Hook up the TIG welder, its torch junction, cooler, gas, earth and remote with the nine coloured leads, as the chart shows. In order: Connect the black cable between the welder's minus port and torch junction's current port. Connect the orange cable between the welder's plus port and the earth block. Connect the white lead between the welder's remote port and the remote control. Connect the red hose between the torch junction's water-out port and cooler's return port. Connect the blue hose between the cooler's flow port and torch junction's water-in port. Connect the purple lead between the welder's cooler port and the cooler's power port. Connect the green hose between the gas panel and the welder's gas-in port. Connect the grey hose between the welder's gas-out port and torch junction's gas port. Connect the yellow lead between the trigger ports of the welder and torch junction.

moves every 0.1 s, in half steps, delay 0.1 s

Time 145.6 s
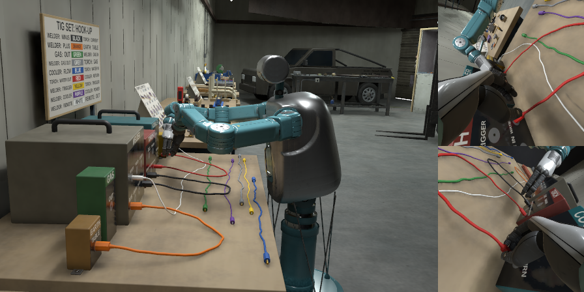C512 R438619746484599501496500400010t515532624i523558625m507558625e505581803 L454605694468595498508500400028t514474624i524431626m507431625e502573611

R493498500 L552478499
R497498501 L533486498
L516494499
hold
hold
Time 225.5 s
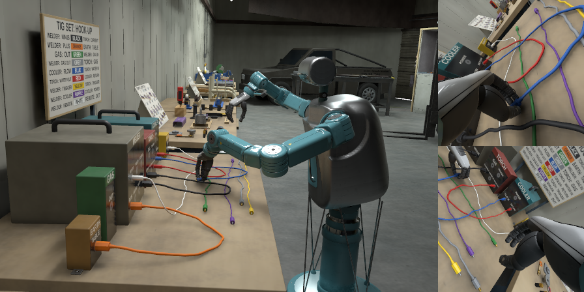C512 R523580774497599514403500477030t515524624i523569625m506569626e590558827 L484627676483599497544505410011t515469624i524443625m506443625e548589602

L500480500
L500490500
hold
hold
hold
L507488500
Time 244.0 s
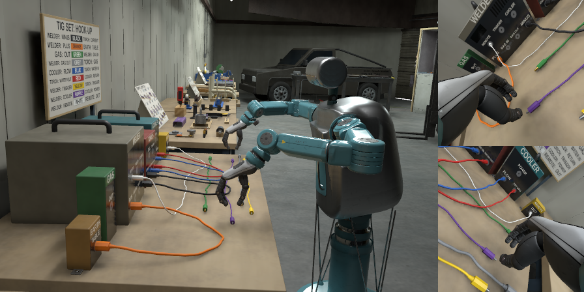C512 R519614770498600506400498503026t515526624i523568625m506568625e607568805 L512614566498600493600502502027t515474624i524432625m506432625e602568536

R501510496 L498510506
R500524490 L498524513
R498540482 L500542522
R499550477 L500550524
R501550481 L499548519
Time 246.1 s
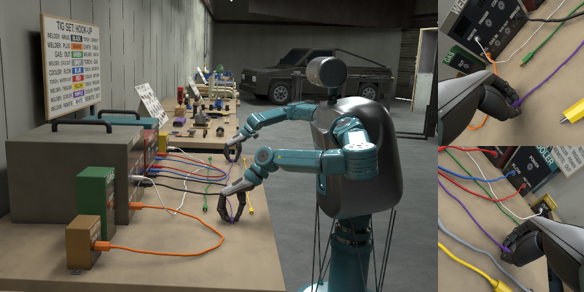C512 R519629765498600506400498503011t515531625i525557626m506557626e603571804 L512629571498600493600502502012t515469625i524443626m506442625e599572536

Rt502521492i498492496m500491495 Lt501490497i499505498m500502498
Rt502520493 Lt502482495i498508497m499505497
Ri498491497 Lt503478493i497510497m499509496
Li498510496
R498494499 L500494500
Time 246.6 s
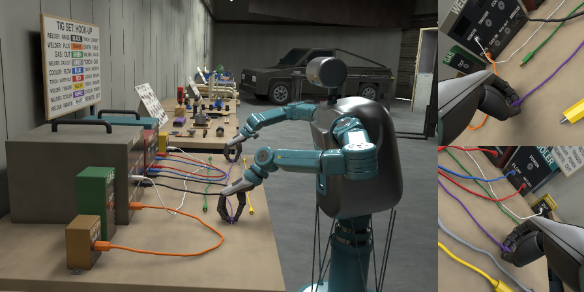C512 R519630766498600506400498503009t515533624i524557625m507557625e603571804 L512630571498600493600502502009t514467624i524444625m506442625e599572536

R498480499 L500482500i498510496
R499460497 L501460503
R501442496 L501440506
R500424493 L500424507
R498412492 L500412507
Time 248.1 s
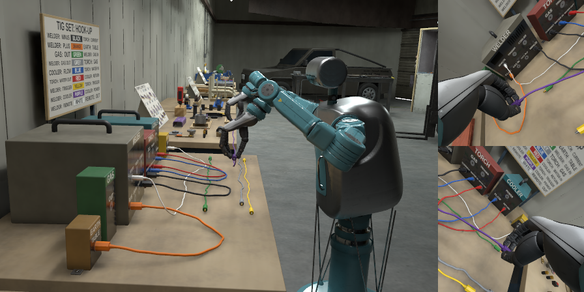C512 R519578761498600506400498503009t515533624i524557625m507557625e594559802 L512578576498600493600502502009t515467624i524444625m507443625e587565540

R500498500
hold
hold
hold
hold
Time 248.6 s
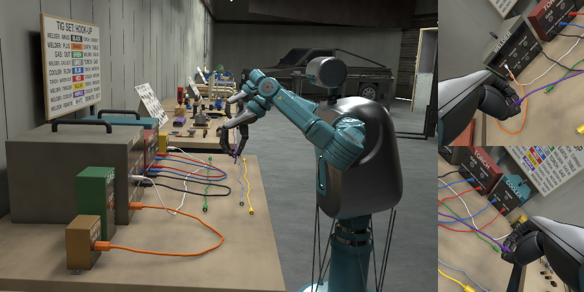C512 R519576761498600506400498503009t515533624i524557625m507557625e593559801 L512577576498600493600502502009t515467624i524444625m507443625e586565540

hold
B502499500
B508497500
B520493500
B533488500
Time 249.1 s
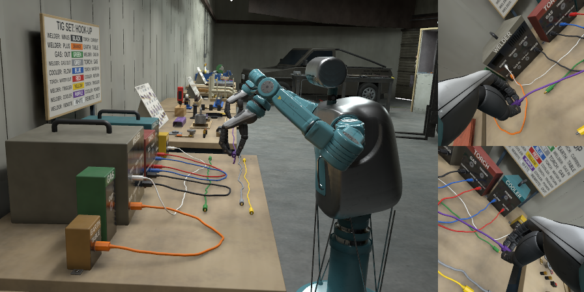C512 R518576761498600506400498503009t515533624i524557625m507557625e592559802 L511576577498600493600502502009t515467624i524444625m507443625e585565541

L493502503 B543483500
B550480499
B554479499
B554480500
B551481500
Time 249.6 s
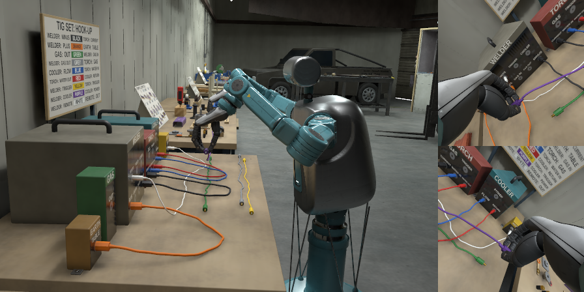C512 R494577772498600506400498503009t515533624i524557625m507557625e568559812 L487576588498600493600502501009t515467624i524444625m507443625e561565551

B545483500
B537486500
B525490499
B512495499
hold
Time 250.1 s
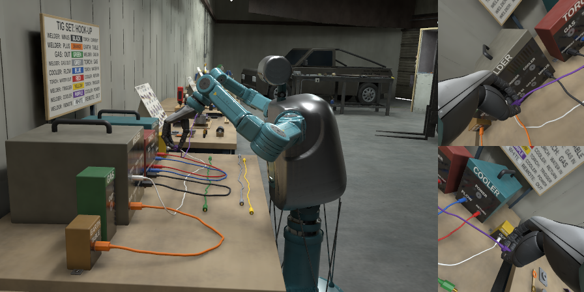C512 R470577782499600506400499504009t515533624i524557625m507557625e546559822 L463577597498600492600502501009t515467624i524444625m507443625e538565561

hold
hold
hold
hold
hold
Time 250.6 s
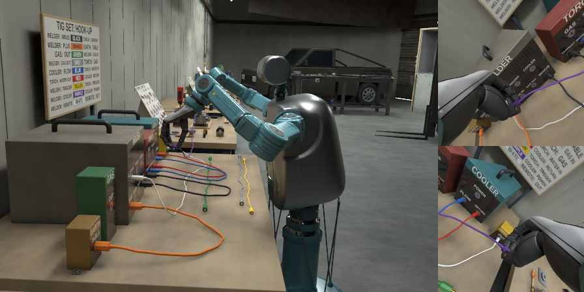C512 R471577782498600506400498504009t515533624i524557625m507557625e545559822 L463577598498600493600502501009t515467624i524444625m507443625e537565561

hold
hold
R499500494500494500500 L499500504500506500500
R497500486500488500500 L499500509498512499500
R495498475500478500500 L497498512497520498500
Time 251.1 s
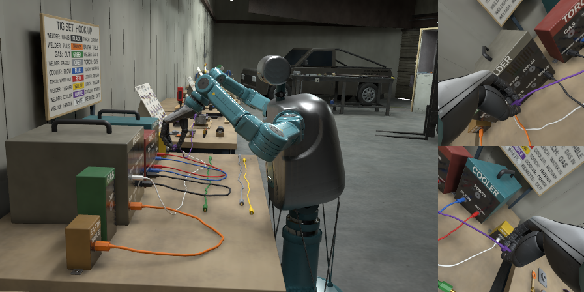C512 R471577781498600506400498502009t515533624i524557625m507557625e545559822 L463577598498600493600502500009t515467624i524444625m507443625e537565561

R494498467500470500500 L496498517495528497500
R494498462500466500500 L497498522495534497500
R494498459500464500500 L496498524494536498500
R494498459500464500500 L496498524494536498500
R492498458500462500500 L496500524495538497500
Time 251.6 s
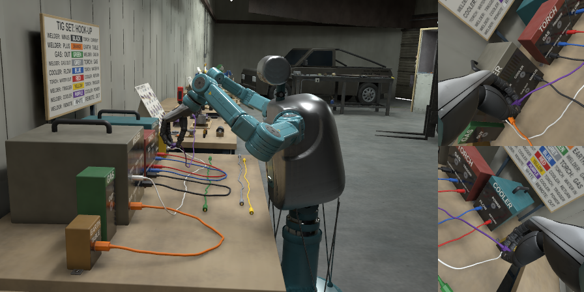C512 R469576773497600506403498476009t515533624i524557625m507557625e542559821 L462576603498599489597499474009t515467624i524444625m507443625e534566562

R492498458500462500500 L496500524495538497500
R492498458500462500500 L496498524495536497500
R494498459500464500500 L494498523495536497500
R493500461500464500500 L495498521495536497500
R492500458498462499500e472494484 L497498522495536497500
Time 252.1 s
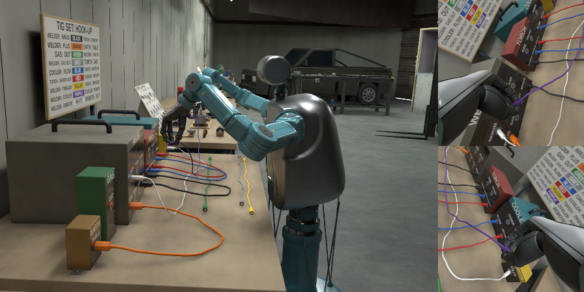C512 R467576762495600505417499444009t515533624i524557625m507557625e535559818 L461576609496599485582495443009t515467624i524444625m507443625e529566565

R492498458498462499500 L496498524495536497500
R494496459500464500500 L496498524495536497500
R494498459500464500500 L496498524495538497500
R492500458500462500500 L496498524494538498500
R491500460500462500500 L496498524494536498500
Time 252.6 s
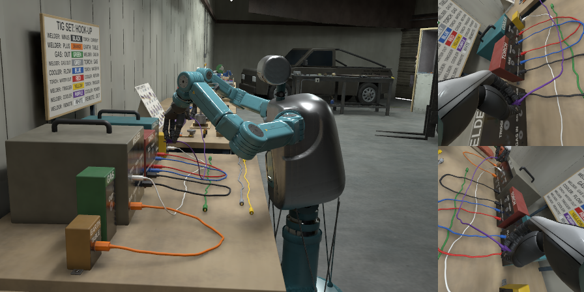C512 R465575751494600503441499419009t515533624i524557625m507557625e527559813 L460575615493598482558489419009t515467624i524444625m507443625e522566569

R487502459500462500500 L494502523495536497500
R478504461500464500500 L488506521493536495500
R463512465500464500500 L479512520495536497500e470494526
R448520469500464500500 L472518520495536497500
R435526475501466498500 L466522518494534498500
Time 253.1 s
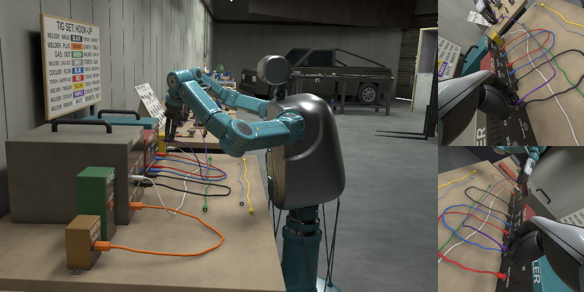C512 R460576740493600501472499404009t515533624i524557625m507557625e516560804 L457576621489597480528483405009t515467624i524444625m507443625e514565576

R431528480502470501500 L463524516494528498500
R447524485502478501500 L470520511497520498500
R464516492502488501500 L481514506498514499500
R482506498501494503500
hold
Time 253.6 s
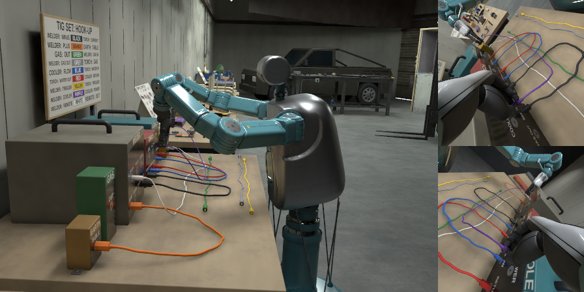C512 R445583735494600500495500400009t515533624i524557625m507557625e504561788 L449582624486597479505480402009t515467624i524444625m507443625e507566583

R500500500500500500500 L500500500
hold
hold
hold
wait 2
L501500498
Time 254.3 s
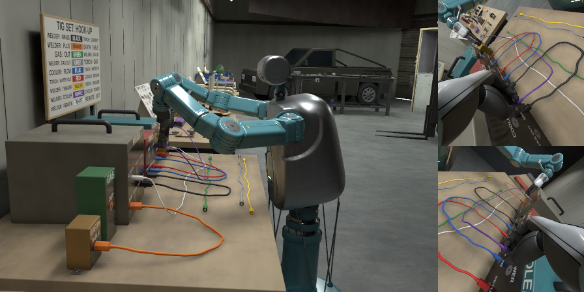C512 R445583735494600500496500400009t515533624i524557625m507557625e504561787 L449582624486597479504479402009t515467624i524444625m507443625e507566584

R503498499
hold
hold
hold
L497514498
L492530494500498500500
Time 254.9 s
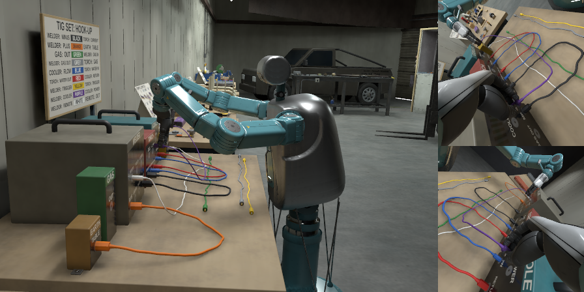C512 R445583735494600500496500400009t515533624i524557625m507557625e504561788 L449582624486597479504479402009t515467624i524444625m507443625e507566583

L487548491500494500500
L482558490501494503500
L480560491502494501500
L478550492
L479530495500498500500
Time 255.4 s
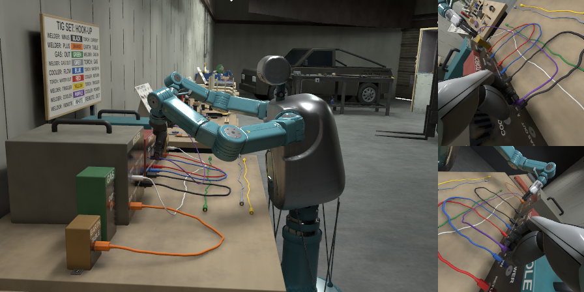C512 R445583735494600500496500400009t515533624i524557625m507557625e504561788 L445594622486597479509480402009t515467624i524444625m507443625e508572582

L480512498
L483502500
L486500500
hold
hold
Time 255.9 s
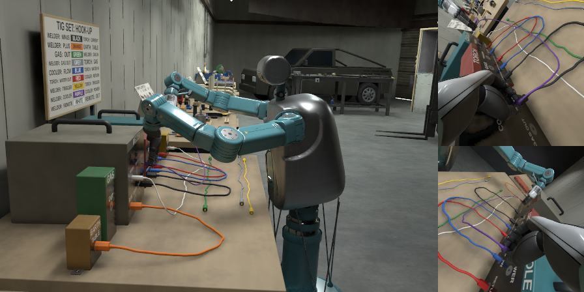C512 R445583735494600500496500400009t515533624i524557625m507557625e504561788 L440598621487597479509480402009t515467624i524444625m507443625e506573585

hold
L493500500
L488500499
L488500499
hold
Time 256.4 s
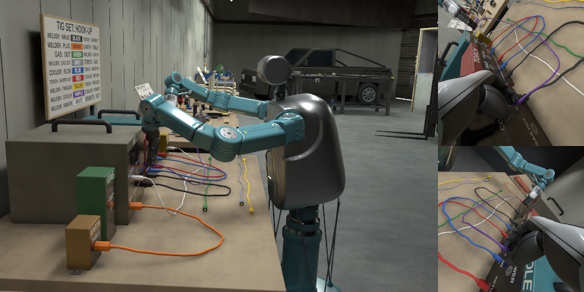C512 R445583735494600500496500400009t515533624i524557625m507557625e504561788 L439598621487597479509480402009t516467624i524444626m507443625e505572586

L496500499
hold
hold
Lt501490497i499505498m499505498
L498500499t499500500i500501500m500501500
L501500498t500501500i500499500m500499500
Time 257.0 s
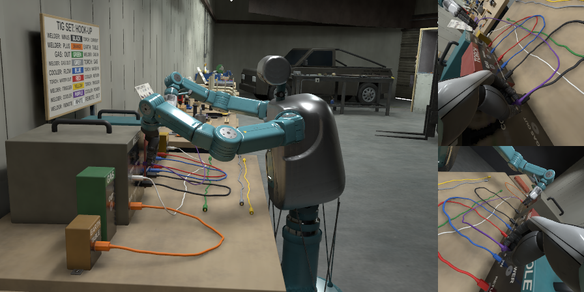C512 R445583735494600500496500400009t515533624i524557625m507557625e504561788 L439598621487597479509480402009t516467624i524443626m506442625e505572586

L503500499t500501500i500499500m500498500
L503502499500502500500t500501500i500498500m500498500
L504502498500508500500t500502500i500497500m500497500
L504500498500512500500t500504500i499493500m500495500
L504500498500514500500t500503500
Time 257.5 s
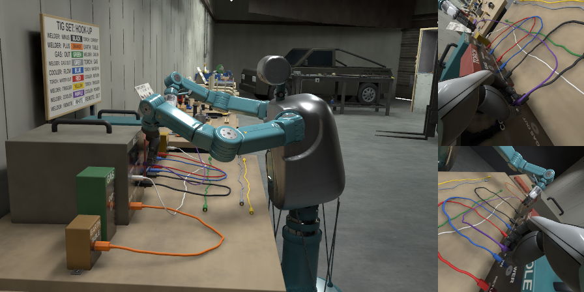C512 R445583735494600500496500400009t515533624i524557625m507557625e504561788 L439598621486597479506480402016t515470625i524440626m507439625e506573585

L503500499500514500500t500500499i500497500
L504502498499514502500t500499500
L504502498499514502500t500499500
L504502498500514500500
L503500499500512500500
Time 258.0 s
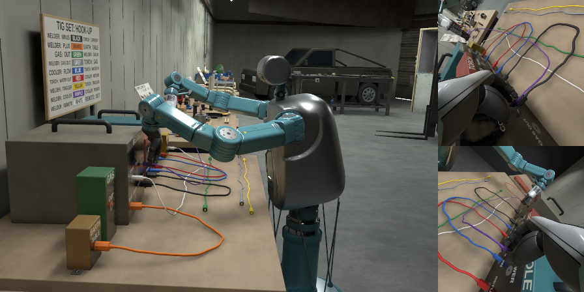C512 R445583735494600500496500400009t515533624i524557625m507557625e504561788 L440599620482597481493479402021t515471625i524435626m507435625e505573586

L503500499500510500500
hold
hold
hold
Lt500495500i500507500m500505500
hold
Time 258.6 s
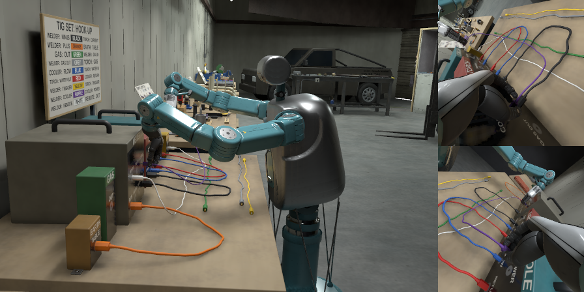C512 R445583735494600500496500400009t515533624i524557625m507557625e504561788 L441599620481597482488480403021t515471624i524436626m507435625e505573586

Lt500495500i499507499m500505500
Lt500495500i499507499m500505500
Lt499500500i500502500m500505500
Lt500495498i499503499m500502499
Lt501484494i498507497m499505496
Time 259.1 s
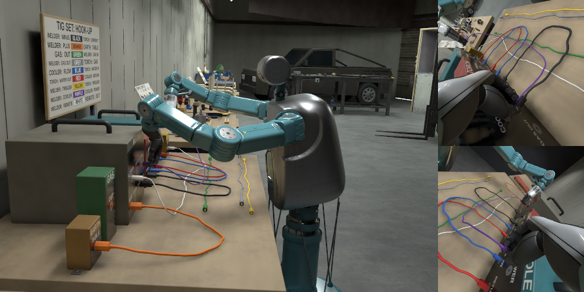C512 R445583735494600500496500400009t515533624i524557625m507557625e504561788 L441599620481597482488480403010t515467625i524443626m507442626e505573586

Lt503475490i498511495m499509494
Lt503474489i498512494m499511494
L498496499i497512495
L496496499
L491498499
